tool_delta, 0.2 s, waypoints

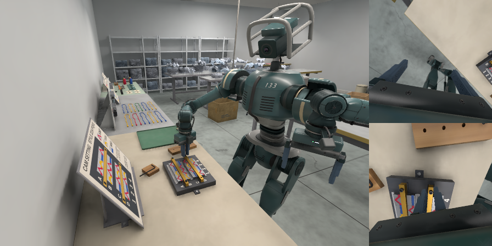R 1 515 829, 0 100 0, 78 1 63, 17. L 365 342 450, 0 100 0, -80 0 60, 110. Base. Camera 574, 0 38 92, 100 0 0

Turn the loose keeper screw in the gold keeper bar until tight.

R500500500500500441500 B500500500
